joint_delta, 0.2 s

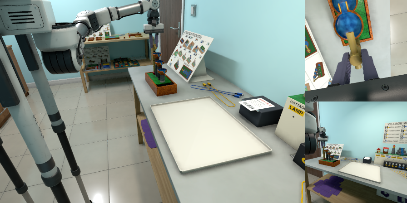R joints -76 103 84 75 79 99 94, 713 358 1033, 0 0 -100, -100 8 0, 20. Torso joints 626. Base. Camera 315 -689 1262, 29 83 -48, 93 -35 -4

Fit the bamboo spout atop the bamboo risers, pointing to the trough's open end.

R499498503500501496482480 B500500500
